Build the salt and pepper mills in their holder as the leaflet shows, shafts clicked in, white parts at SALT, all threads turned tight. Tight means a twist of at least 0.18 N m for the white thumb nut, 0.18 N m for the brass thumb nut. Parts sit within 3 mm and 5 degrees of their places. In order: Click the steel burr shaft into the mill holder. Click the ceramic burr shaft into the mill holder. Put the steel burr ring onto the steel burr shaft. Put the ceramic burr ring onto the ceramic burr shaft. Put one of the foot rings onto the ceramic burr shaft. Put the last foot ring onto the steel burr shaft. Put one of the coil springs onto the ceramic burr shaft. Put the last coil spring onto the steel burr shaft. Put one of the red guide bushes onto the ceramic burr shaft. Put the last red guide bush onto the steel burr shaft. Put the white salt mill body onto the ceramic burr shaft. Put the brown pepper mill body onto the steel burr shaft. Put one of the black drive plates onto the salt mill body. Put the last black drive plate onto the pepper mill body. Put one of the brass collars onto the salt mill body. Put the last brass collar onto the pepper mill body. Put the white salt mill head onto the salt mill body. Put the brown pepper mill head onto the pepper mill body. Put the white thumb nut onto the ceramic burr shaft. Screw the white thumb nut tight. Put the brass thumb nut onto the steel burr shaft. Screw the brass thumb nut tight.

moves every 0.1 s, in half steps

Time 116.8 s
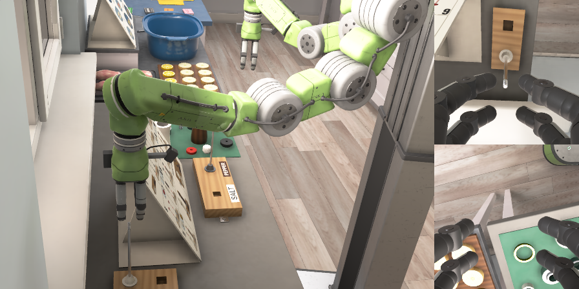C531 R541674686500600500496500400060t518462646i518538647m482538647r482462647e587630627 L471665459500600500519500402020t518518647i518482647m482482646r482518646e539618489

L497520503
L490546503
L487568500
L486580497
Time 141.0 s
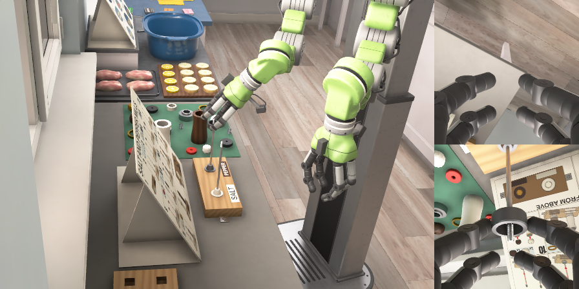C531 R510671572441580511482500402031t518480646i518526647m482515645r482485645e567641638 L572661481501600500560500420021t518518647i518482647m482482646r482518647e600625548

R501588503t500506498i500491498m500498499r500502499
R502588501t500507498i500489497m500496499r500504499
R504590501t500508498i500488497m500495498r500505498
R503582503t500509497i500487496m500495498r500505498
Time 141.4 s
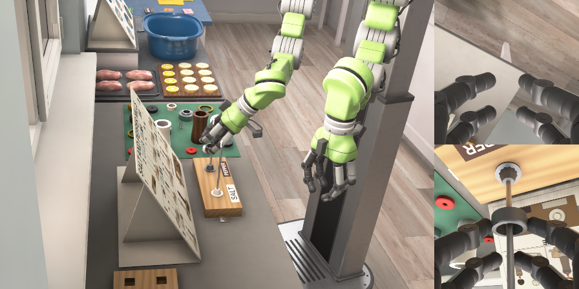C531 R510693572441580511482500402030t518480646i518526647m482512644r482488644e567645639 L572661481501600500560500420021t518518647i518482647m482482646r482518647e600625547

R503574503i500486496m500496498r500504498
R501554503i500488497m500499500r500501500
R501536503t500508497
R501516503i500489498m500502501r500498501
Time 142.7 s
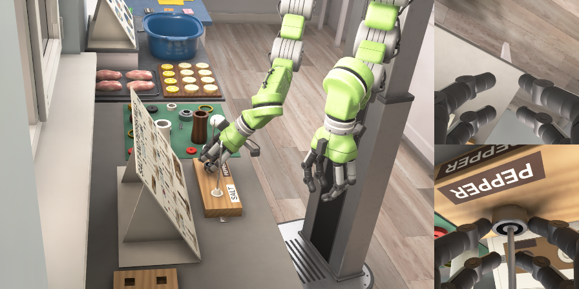C531 R510706572441580511482500402035t518478647i518528647m482514644r482486644e567646639 L572661481501600500560500420021t518518647i518482647m482482646r482518647e600625547

R546470496t500495500i500504500m500506501r500494501
R568454499500502500500t500492500i500507500m500513502r500487502
R578442507500508500500i500504500m500513502r500487502
R555448537500520500500i500501499m500510501r500489501
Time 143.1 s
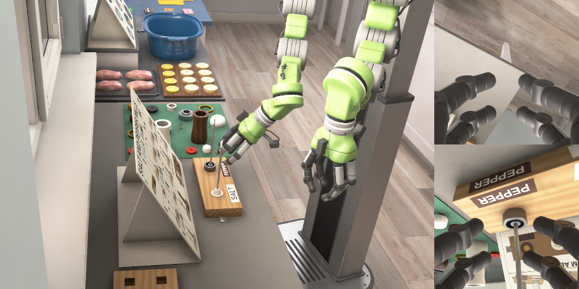C531 R524696572441580512479499402048t518470647i518534647m482525646r482475646e571646641 L572661481501600500560500420021t518518647i518482647m482482646r482518647e600625548

R517458570502534501500i500498500m500506501
R487470589502540501500i500497499
R475476593502540501500i500497500
R472480596502540501500m500501500
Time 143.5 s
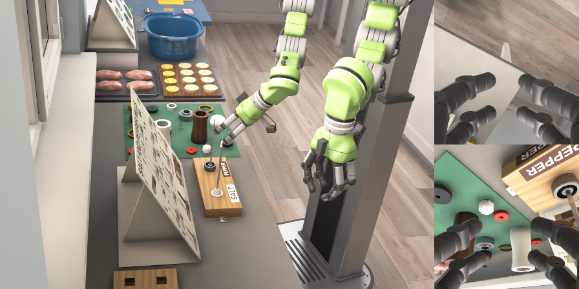C531 R522690590447580527454499411045t518470647i518531646m482529647r482471646e572647648 L572661481501600500560500420021t518518647i518482647m482482646r482518647e600625547

R472478596502542501500
R468478595502542501500
R466482594502542501500
R462484593502542501500
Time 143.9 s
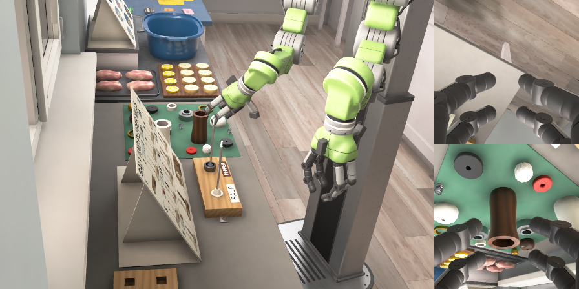C531 R516686610457580541430500429044t518470647i518530647m482530647r482470646e570646655 L572661481500600500560500420021t518518647i518482647m482482646r482518647e600625547

R458486591502542501500
R455488590502540501500
R450490590502540501500
R446492589502540501500
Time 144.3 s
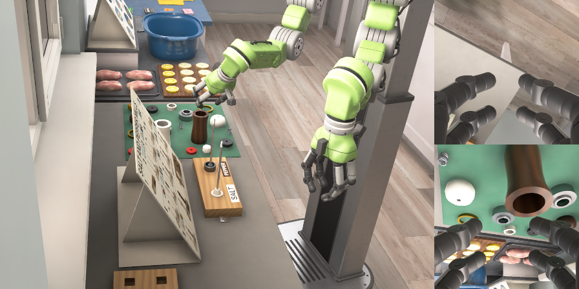C531 R508684627469580551414500448044t518470647i518530647m482530647r482470646e568644659 L572661481500600500560500420021t518518647i518482647m482482646r482518647e600625547

R443494588502540501500
R437494586502540501500
R436496583502540501500
R433498584502540501500
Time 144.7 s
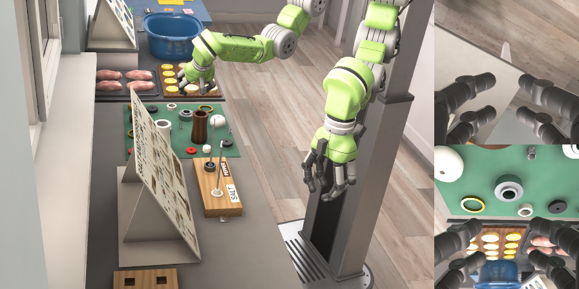C531 R494683646488580559402501479044t518470647i518530647m482530647r482470646e562643659 L572661481500600500560500420021t518518647i518482647m482482646r482518647e600625547

R433500584499538502500
R433498586499538502500
R433498584502538501500
R444498573502534501500
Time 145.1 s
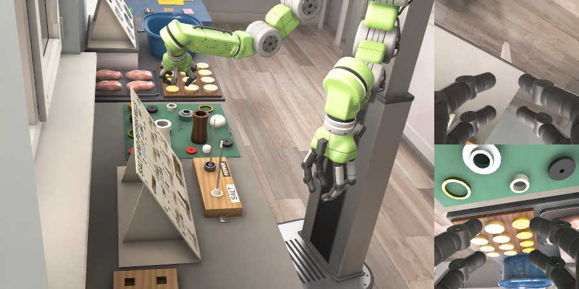C531 R481683663505580560400501507044t518470647i518530647m482530647r482470646e549642658 L572661481500600500560500420021t518518647i518482647m482482646r482518647e600625547

R455496558499526502500
R474496535499514502500
hold
hold
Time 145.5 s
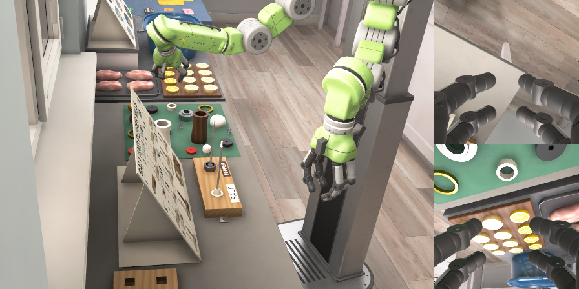C531 R476683669510580559401501516044t518470647i518530647m482530647r482470646e542640659 L572661481501600500560500420021t518518647i518482647m482482646r482518647e600625547

hold
hold
hold
R499500502
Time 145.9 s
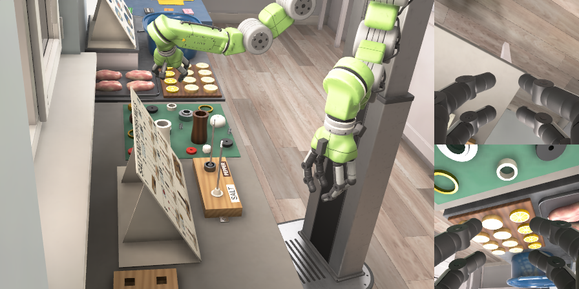C531 R476683669509580559401500515044t518470647i518530647m482530647r482470646e542640659 L572661481501600500560500420021t518518647i518482647m482482646r482518647e600625547

R499500502
hold
hold
L501482503
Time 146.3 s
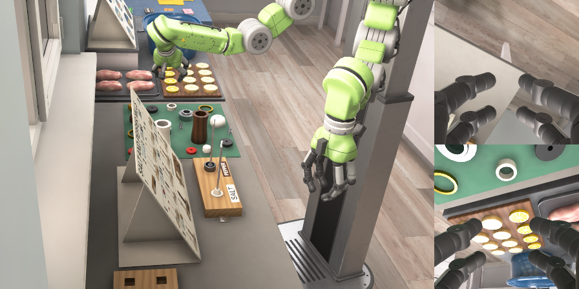C531 R476683669509580559401500515044t518470647i518530647m482530647r482470646e542640659 L572661481501600500560500420021t518518647i518482647m482482646r482518647e600625547

L501468503
L501466503e500468500
L501472503
L501482503
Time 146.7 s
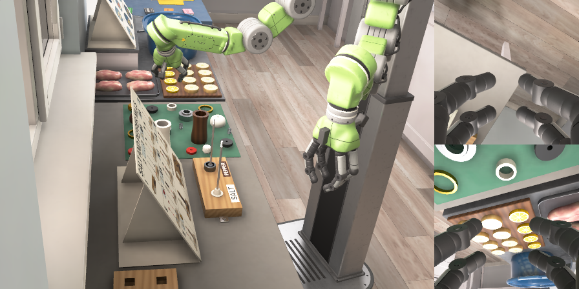C531 R476683669509580559401500515044t518470647i518530647m482530647r482470646e542640659 L572654481500600500560500420021t518518647i518482647m482482646r482518647e600619547

hold
hold
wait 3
L503496503
hold
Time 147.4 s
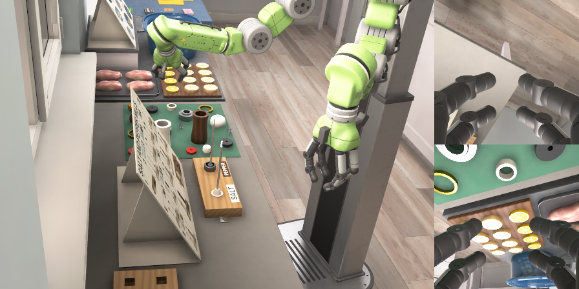C531 R476683669509580559401500515044t518470647i518530647m482530647r482470646e542640659 L572654481501600500560500420021t518518647i518482647m482482646r482518647e600618547

hold
L501500503
hold
R502500501e498504499 Le499496502
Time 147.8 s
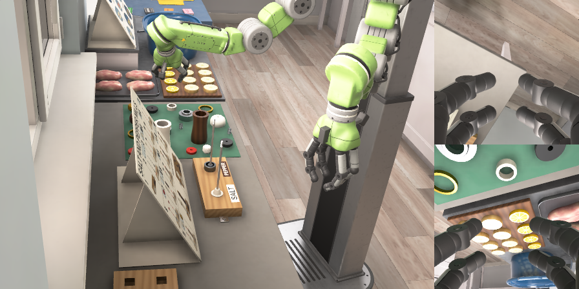C531 R476683669509580559401500515044t518470647i518530647m482530647r482470646e542640659 L572654481501600500560500420021t518518647i518482647m482482646r482518647e600618547

R502508501e498512499 L501506503e499504502
R501524503e498524499 L501522503e500522500
R501538503e498536499 L501538503e500538500
R501548503e498544499 L501546503e500548500
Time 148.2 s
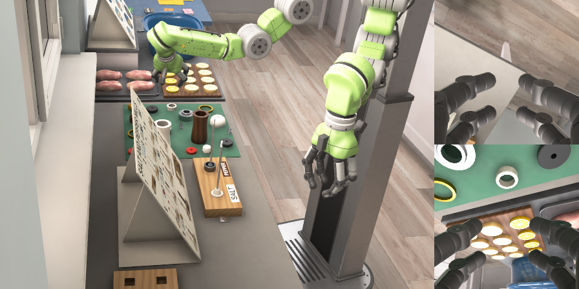C531 R476688669510580559401500515044t518470647i518530647m482530647r482470646e542645659 L572659481500600500561500420021t518518647i518482647m482482646r482518647e600622548

R499550502e498546499 L501550503e500550500
R501546503e498546499 L501546503e498548499
R502544501e498546499 L501544503e498546499
R502542501e498546499 L501542503e498544499
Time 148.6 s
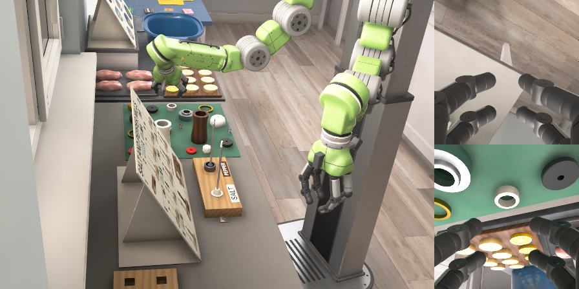C531 R476699669510580559401500515044t518470647i518530647m482530647r482470646e542655659 L572671481501600500561500420021t518518647i518482647m482482646r482518647e600633548

R501542503e498544499 L501542503e498544499
R501534503e498540499 L501534503e499538497
R501522503e498528499 L502520501e499524497
hold
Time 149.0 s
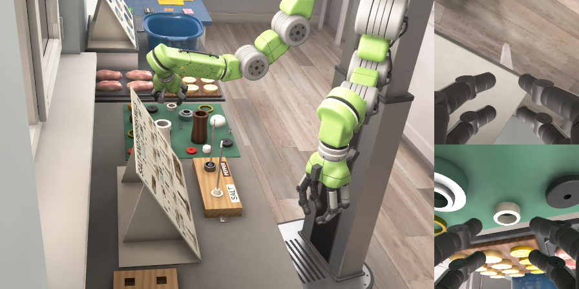C531 R476705669509580559401500515044t518470647i518530647m482530647r482470646e542663659 L572677481501600500560500420021t518518647i518482647m482482646r482518647e600640548

hold
hold
hold
L501498503
R501506509
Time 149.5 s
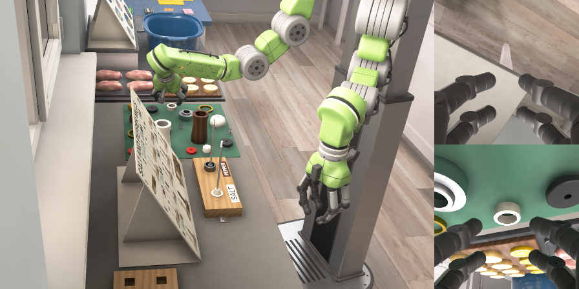C531 R476705669509580559401500515044t518470647i518530647m482530647r482470646e542663659 L572677481500600500560500420021t518518647i518482647m482482646r482518647e600640548

R503516522
R505526532499500502500
R506534536
R505532532
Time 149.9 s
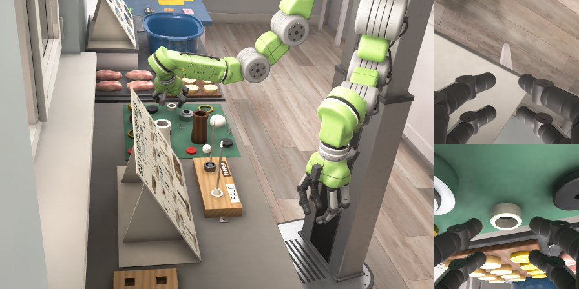C531 R476709674509580559401500516044t518470647i518530647m482530647r482470646e544667661 L572677481501600500560500420021t518518647i518482647m482482646r482518647e600640548

R504522523
R503510514
hold
R502500501
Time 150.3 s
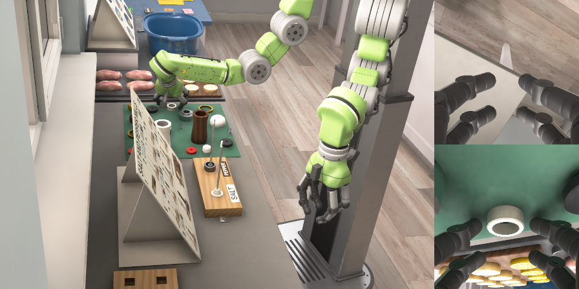C531 R477714678509580559401500515044t518470647i518530647m482530647r482470646e545668662 L572677481501600500560500420021t518518647i518482647m482482646r482518647e600640548

hold
hold
Rt500507500i500494500m500494500r500505501
Rt500511500i500489500m500489500r500510501
Rt500505499i500495499m500495499r500504499
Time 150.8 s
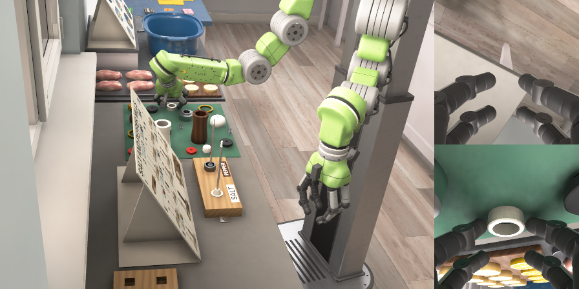C531 R477714678509580559401500515033t518476647i518524647m482524647r482476647e545668662 L572677481501600500560500420021t518518647i518482647m482482646r482518647e600640548

Rt500508497i500489497m500489497r500511497
Rt500508497i500489497m500491497r500509497
Rt500504499i500494499m500496499r500504499
R502488501
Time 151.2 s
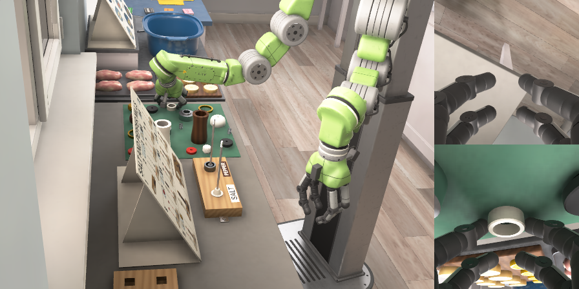C531 R477713678509580559401500515031t518477646i518523646m482516644r482483644e545668662 L572677481501600500560500420021t518518647i518482647m482482646r482518647e600640548

R502466494500498500500
R505448474500490500500
R512438445500480500500t500504499i500493498
R518440421500474500500t500505499i500492498m500498500r500502500
